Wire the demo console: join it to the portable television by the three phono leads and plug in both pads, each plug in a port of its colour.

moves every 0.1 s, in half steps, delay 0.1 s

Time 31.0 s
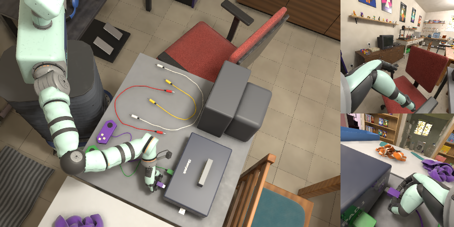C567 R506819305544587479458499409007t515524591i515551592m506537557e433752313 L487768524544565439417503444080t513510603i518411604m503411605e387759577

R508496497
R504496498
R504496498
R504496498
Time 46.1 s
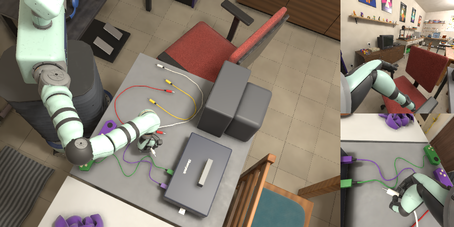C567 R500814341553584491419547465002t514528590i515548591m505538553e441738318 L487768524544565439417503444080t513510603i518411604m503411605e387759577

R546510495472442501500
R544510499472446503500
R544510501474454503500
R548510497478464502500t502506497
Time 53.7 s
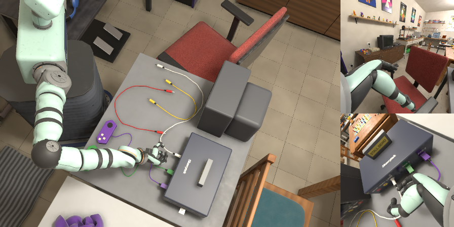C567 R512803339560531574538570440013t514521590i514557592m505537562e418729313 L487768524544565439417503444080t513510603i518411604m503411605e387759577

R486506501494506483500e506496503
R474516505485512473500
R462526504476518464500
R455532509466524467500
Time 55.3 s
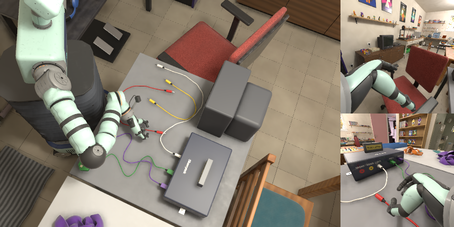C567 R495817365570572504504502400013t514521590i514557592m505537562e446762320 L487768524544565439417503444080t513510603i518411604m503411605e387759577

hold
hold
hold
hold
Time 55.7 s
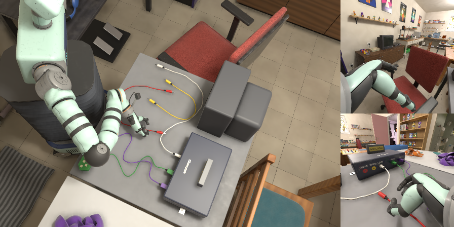C567 R495817367570571503505500400013t514521590i514557592m505537562e449764322 L487768524544565439417503444080t513510603i518411604m503411605e387759577

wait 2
R504500498500504504500t500501500i500499500
R510504497501508510500t500503499i501497499m500500499
R518506498501512514500t500502500i500498500m500500501
R524508497502518518500i500499500m500500501
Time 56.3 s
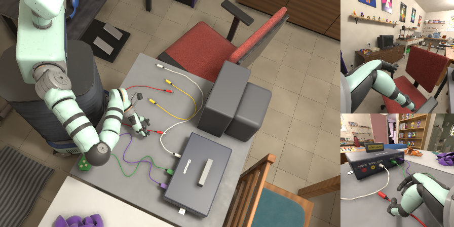C567 R496818366568573501502500400012t514522590i514557591m505537562e450764323 L487768524544565439417503444080t513510603i518411604m503411605e387759577

R526512495500520522500t500503499i500497499m500500498
R528514495501520524500t500499500i500499500m499500500
R526516497502518520500t500501500i500498500m500500499
R522518498504514516500t500500501i500500501m500500501
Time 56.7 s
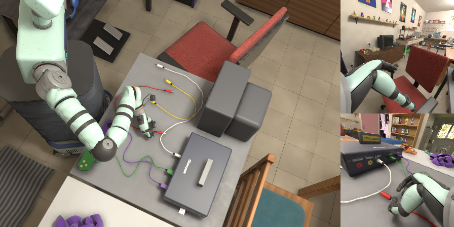C567 R502822365555583493487500401008t515524590i515554591m505537561e456765328 L487768524544565439417503444080t513510603i518411604m503411605e387759577

R512520497501508510500t500501500i500499500
R504520498i500501500m500500501
R500510498
hold
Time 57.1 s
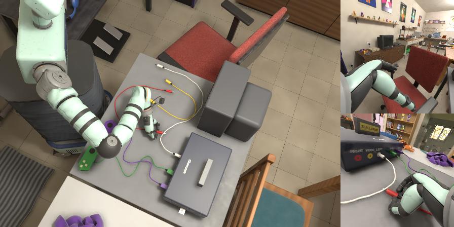C567 R505827365547588490480499402008t514525590i515554591m505536562e458767331 L487768524544565439417503444080t513510603i518411604m503411605e387759577

Rt500500501
Rt500502501i500498501
Rt500504501i500496501
Ri500495500
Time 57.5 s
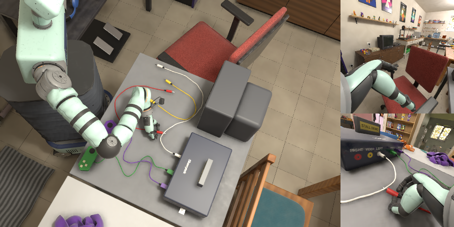C567 R505827365547587490480500402007t515526590i515554592m505536562e458767331 L487768524544565439417503444080t513510603i518411604m503411605e387759577

Ri501495500
Ri501495500
Rt499498499i500499499
Rt500500498i500498498m500500498
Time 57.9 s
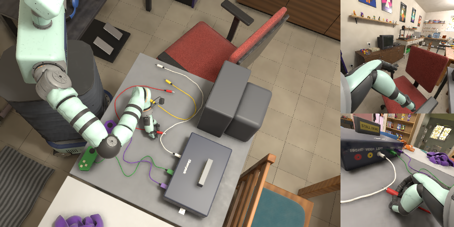C567 R505827365548587490480500402002t515528591i515549592m505536562e458767331 L487768524544565439417503444080t513510603i518411604m503411605e387759577

Rt500501498i500498498m500500497
Rt500502499
Ri500498500m500500497
hold
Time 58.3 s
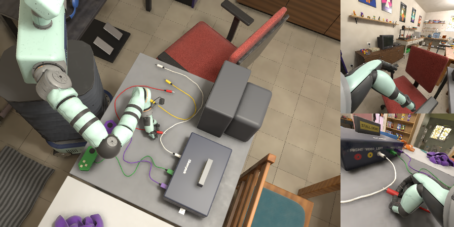C567 R505827365547587490480500402003t515527589i515549591m505536560e458768331 L487768524544565439417503444080t513510603i518411604m503411605e387759577

Rt500502500m500500498
hold
R496498500
R484496502i500497499
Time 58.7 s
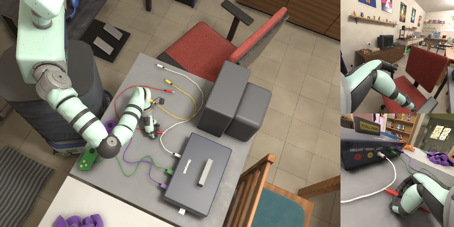C567 R505827365548587490480500402003t515527590i515549592m505537557e458768331 L487768524544565439417503444080t513510603i518411604m503411605e387759577

R472490503t500503499
R478470502504504500500m500500499
R498454496506506497500
R533462486512512497500t501504499i501496498m500501499
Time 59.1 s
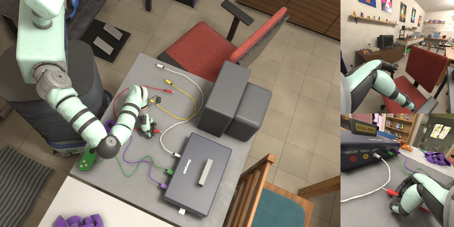C567 R501823365548587491479502402002t515528590i515548592m505537557e458765329 L487768524544565439417503444080t513510603i518411604m503411605e387759577

R562480477518520496500t501503499i501497499
R573490472521522494500
R573492472521522492500t501504499m500500499
R566492477517518492500i500496498
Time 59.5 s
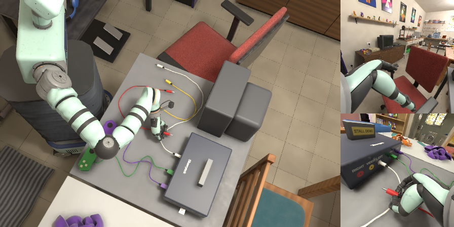C567 R515819360550587495465515408003t515528590i516548592m505537556e457763329 L487768524544565439417503444080t513510603i518411604m503411605e387759577

R554492480514514495500t500505498i500495497m500500498
R539496484510508497500t501505498i501494497m500500498
R525500487t501506497
R511500493
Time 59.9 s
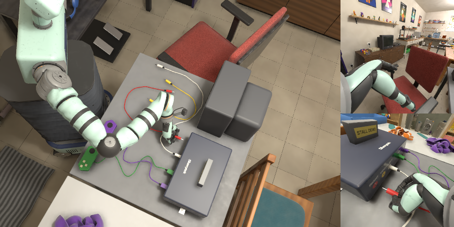C567 R526819357552586499457524413002t515528590i516548592m505537554e459764330 L487768524544565439417503444080t513510603i518411604m503411605e387759577

Rt501506498m500501499
R498496500500500498500t500503499i500497498
Ri500497499m500500501
Rm500499502
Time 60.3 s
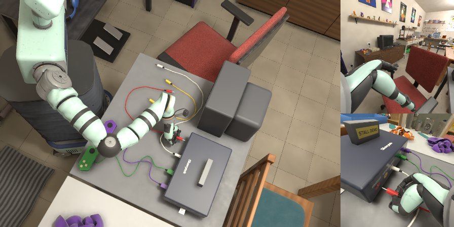C567 R527819356552585499458525413002t515528590i516548592m505538553e459765331 L487768524544565439417503444080t513510603i518411604m503411605e387759577

hold
Rm500500502
hold
hold
R506496497
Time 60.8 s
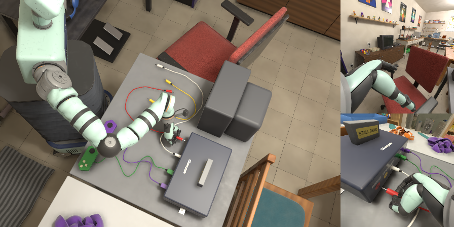C567 R527819356552585499458525413002t515528590i515548592m505537556e459765331 L487768524544565439417503444080t513510603i518411604m503411605e387759577

R512496497
R510496497
R506496497
R504496498
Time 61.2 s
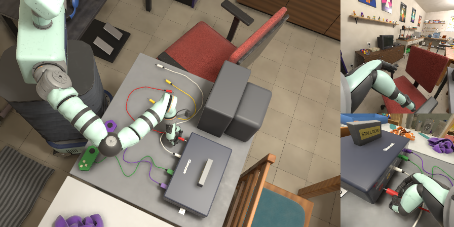C567 R529819355552585499458525413002t515528590i515548592m505537556e460765332 L487768524544565439417503444080t513510603i518411604m503411605e387759577

R502496498
R502496498
R502496498
hold
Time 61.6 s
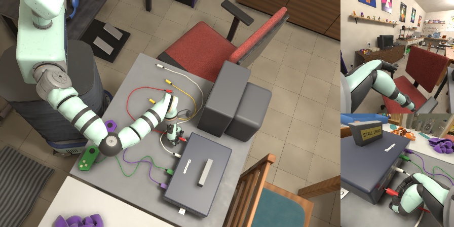C567 R530819355552585499458525413002t515528590i515548592m505537556e460765332 L487768524544565439417503444080t513510603i518411604m503411605e387759577

hold
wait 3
R500496498t501505498i501494497
Rt502508497i502492495m500500499
R502496500i502491495m500500498
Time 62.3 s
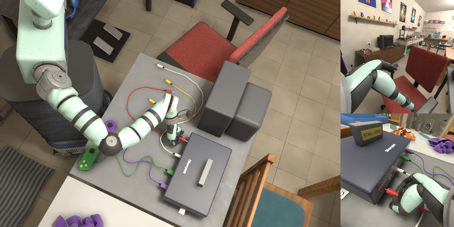C567 R530819355552585499458525413002t515528590i515548592m505537556e460765332 L487768524544565439417503444080t513510603i518411604m503411605e387759577

R504496500t501509496
R506496497t501510495i501490494m500500498
R506498495t502512494i502488493
R506498495t502513494i502486492
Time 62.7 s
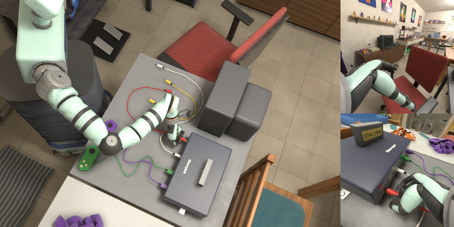C567 R531818355552585499458525413001t515529590i516548592m505537554e461766332 L487768524544565439417503444080t513510603i518411604m503411605e387759577

R508498495t503515492i503485490
R508498497t503517491i504484489
R508498495t503518490
R508498495i504483488
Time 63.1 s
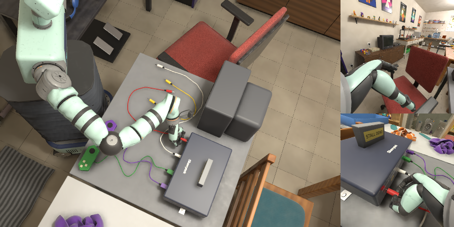C567 R532818354552585498458525413001t515529590i516548592m505537553e461766333 L487768524544565439417503444080t513510603i518411604m503411605e387759577

R510498495
R512498495
R512500495
R512500495
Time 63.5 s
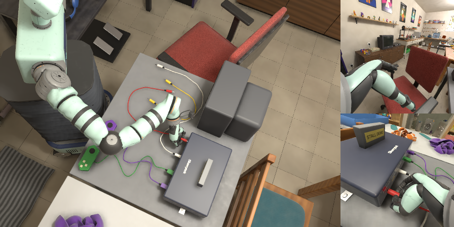C567 R533818354553585498458525413000t513530590i515548592m505537553e461766333 L487768525544565438417503444080t513510603i518411604m503411605e387759577

hold
hold
hold
R502498498t503509496i502490495
R498498500t500499500i500499500
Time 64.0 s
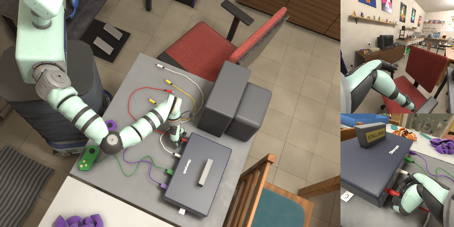C567 R533818354553585498458525413000t513530590i515548592m505537553e461766334 L487768525544565439417503444080t513510603i518411604m503411605e387759577

Ri500501500
R498498500t500498500i500502500
Rt500498500i500502500
Rt500498500
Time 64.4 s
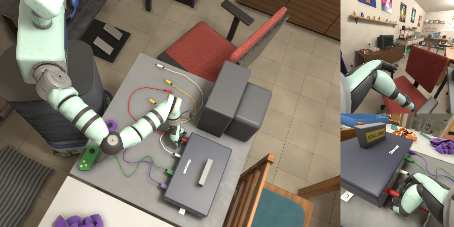C567 R533818354553585498458525413003t513528590i515550592m505537553e461766333 L487768524544565439417503444080t513510603i518411604m503411605e387759577

hold
Rt500500499
R496494500t500501500
R490480501
R482466502502502500500
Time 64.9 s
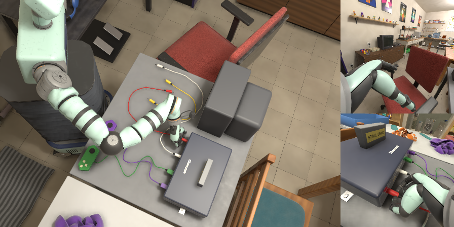C567 R533818354553585499458525413005t513527590i515551592m505537553e461766333 L487768524544565439417503444080t513510603i518411604m503411605e387759577

R461470512508510497500i500502499m500499502
R442482526516520496500t501498500i500503499m500500505
R451498535524532495500t501494501i499507499m500499506
R468508542530544495500m500499506
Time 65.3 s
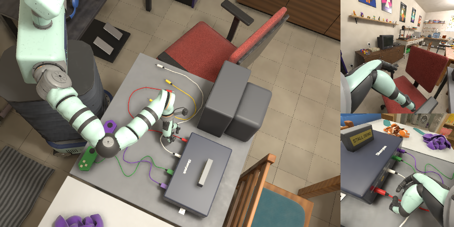C567 R524813358555584500449533420006t514526590i515553591m505537556e459761329 L487768524544565439417503444080t513510603i518411604m503411605e387759577

R479510544532552497500t500496500i499504500m500500504
R482504542532558499500t500498500m500500503
R484498542532560499500
R484496542530562499500
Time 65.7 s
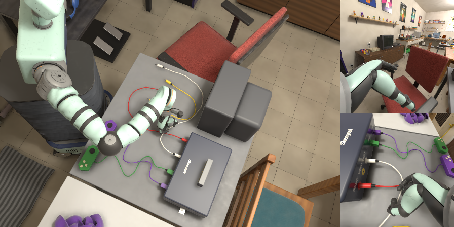C567 R520815367557582496425550456013t514521590i514558591m505536561e460760331 L487768524544565439417503444080t513510603i518411604m503411605e387759577

R486494542528562503500
R490492543529562505500
R493492545527562507500
R493492547525562509500
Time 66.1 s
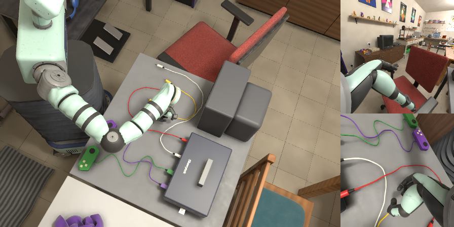C567 R517814377551585488415552506014t514521591i514558591m505536562e463759334 L487768524544565439417503444080t513510603i518411604m503411605e387759577

R495492547523562512500
R497492547522562514500
R497494549520562514500
R499496550520562516500
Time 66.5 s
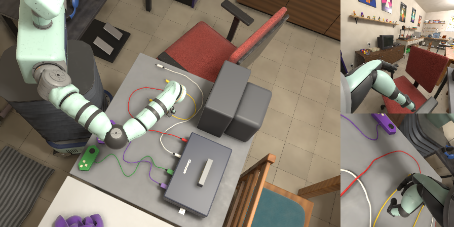C567 R516813387535592481425540553014t514521591i514558591m505536562e466759337 L487768524544565439417503444080t513510603i518411604m503411605e387759577

R501496550520562518500
R503498550518562520500
R507500548516560522500
R509502547516560522500
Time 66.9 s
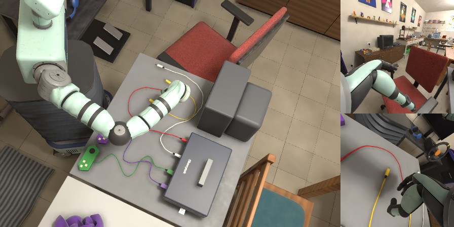C567 R516814399511598482455521587014t514521591i514558591m505536562e468761341 L487768524544565439417503444080t513510603i518411604m503411605e387759577

R511502547516560522500
R513504545515560525500
R515506543515560527500
R516506541515560527500
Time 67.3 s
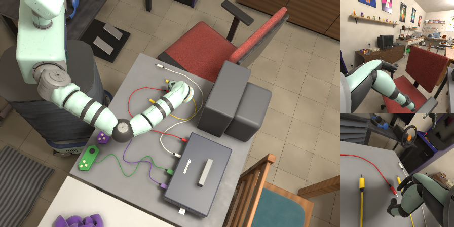C567 R519815410486599494497506600014t514521591i514558591m505536562e470764344 L487768524544565439417503444080t513510603i518411604m503411605e387759577

R520506540515560527500
R522508540515558529500
R520508536513552527500
R517508530512544523500
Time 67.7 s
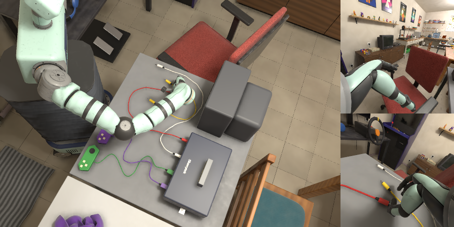C567 R523816420466593515540500592014t514521591i514558591m505536562e472767348 L487768524544565439417503444080t513510603i518411604m503411605e387759577

R514506523510534517500
R510502515507524511500
R505500506505512506500
hold
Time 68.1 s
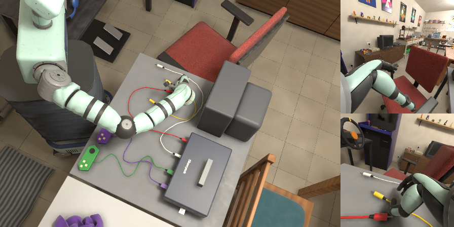C567 R526817425460587529560500580014t514521591i514558591m505536562e472769350 L487768524544565439417503444080t513510603i518411604m503411605e387759577

hold
hold
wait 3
R485504508t500503500i500498500
R472512517500498498500t500503499
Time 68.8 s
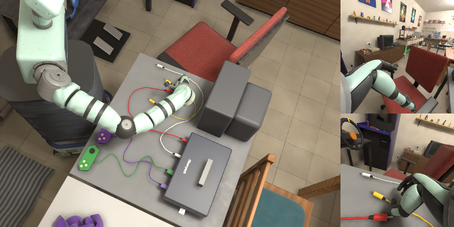C567 R526818425460587530560500580014t514521591i514558591m505536562e472770350 L487768524544565439417503444080t513510603i518411604m503411605e387759577

R466520522t500502500
R466526522498498498500
R475526515t500502499i500497499m500500498
R488520505t500499500i500500501m500500501
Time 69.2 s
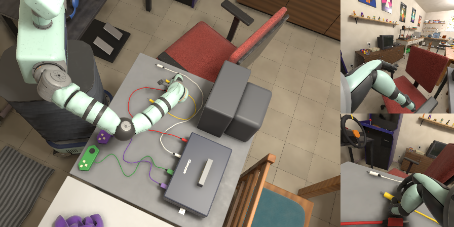C567 R519823430461587528559500581010t514523590i514556591m505536562e471772349 L487768524544565439417503444080t513510603i518411604m503411605e387759577

R499510506t500501499i500498499m500501500
R505502510t500500501i500499501m500500501
R507498511t500501500i500498500
R505496512t501503499i501497499m500500498
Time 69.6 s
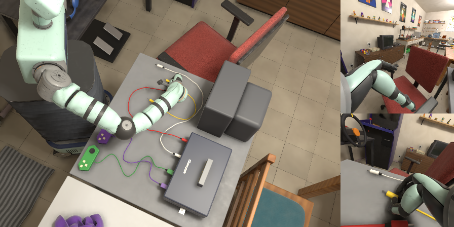C567 R519826431460587528559501581009t514524590i515554591m505536562e471774351 L487768524544565439417503444080t513510603i518411604m503411605e387759577

R500496504t501500500i500501500m500500501
R498498496i500501500m500500501
Rt500499501
R498496496
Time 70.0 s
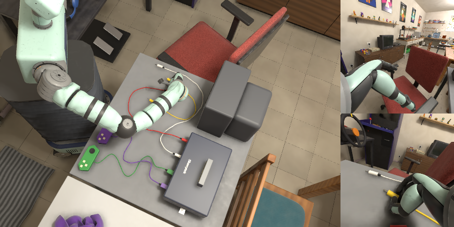C567 R520826432460587528559500581008t515525590i515554591m505536562e472774352 L487768525544565439417503444080t513510603i518411604m503411605e387759577

hold
hold
R498502498500506498500
R498506498502512498500
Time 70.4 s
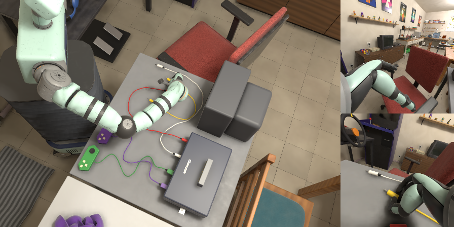C567 R520826432461587529559500580008t515525591i515554591m505536562e472774352 L487768525544565439417503444080t513510603i518411604m503411605e387759577

R498504498502510500500
R498502498
R498500498
hold
Rt499505500i500496500
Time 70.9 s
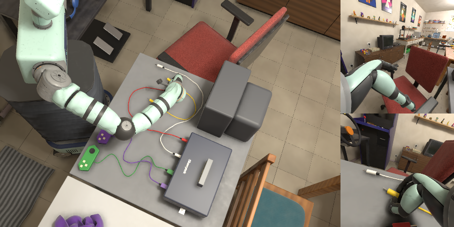C567 R520827432463587531564500577008t515525590i515554591m505536562e471774350 L487768524544565439417503444080t513510603i518411604m503411605e387759577

hold
Rt500504500i501495500
Rt500502500i501495500
Rt500497500i500499500
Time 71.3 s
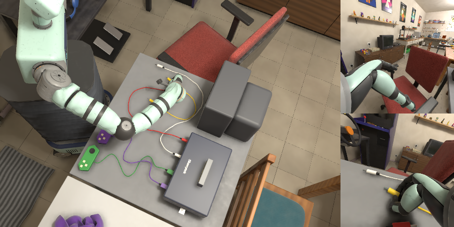C567 R520827432463587531564500577003t515528590i515551592m505536562e471774350 L487768524544565439417503444080t513510603i518411604m503411605e387759577

Rt500500499i500498499m500500499
Rt500501498i500498498m500500497
Rt500504499i500497499
Rm500500497
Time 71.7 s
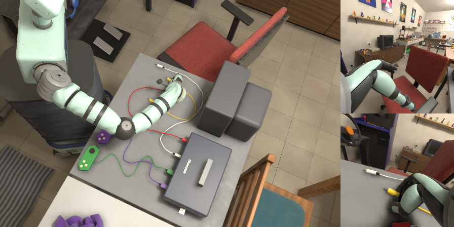C567 R520827432463587531564500577003t515528589i515549591m506536561e471775350 L487768525544565439417503444080t513510603i518411604m503411605e387759577

Rt500502500i500498500m500500497
Rt500501500
hold
hold
R498488498
